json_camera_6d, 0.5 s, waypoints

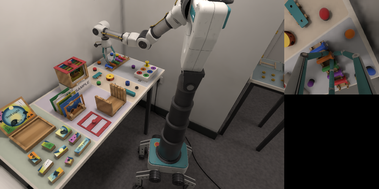R -271 -266 1408, 4 77 64, 7 -64 77, 19, tips 0 -17 199, 12 7 199, -14 9 199. Base. Camera 1595, 4 -74 -68
{"arm": {"position": [-0.271, -0.266, 1.408], "rotation": [-0.997, -0.013, 0.073, 0.065, -0.636, 0.769], "gripper": 0.019, "thumb": [0.000, -0.017, 0.199], "index": [0.012, 0.007, 0.199], "middle": [-0.014, 0.009, 0.199]}, "base": [0.000, 0.000, 0.000]}

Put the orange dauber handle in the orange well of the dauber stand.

{"arm": {"position": [-0.266, -0.277, 1.395], "rotation": [-0.983, -0.166, -0.084, 0.062, -0.717, 0.694], "gripper": 0.004, "thumb": [0.000, -0.004, 0.194], "index": [-0.004, -0.002, 0.191], "middle": [0.004, -0.002, 0.192]}, "base": [0.000, 0.000, 0.000]}
